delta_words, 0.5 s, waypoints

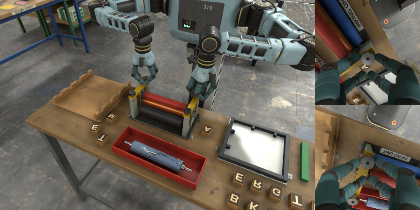R -57 508 715, 0 100 0, 99 0 -13, 26, tips 18 -21 131, 19 22 131, -19 9 127, -19 -9 127. L 160 509 615, 1 100 0, 86 -1 51, 26, tips 19 21 131, 19 -21 131, -19 -10 127, -19 8 127. Base. Camera 1469, -1 67 74, 100 1 0

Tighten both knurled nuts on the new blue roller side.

R right 20 away 10 ccw 71 open 6t500497500i500503500m500514504r500486503 L right 9 away 20 ccw 71 open 6t500503500i500497500m500486504r500516504 B500500500
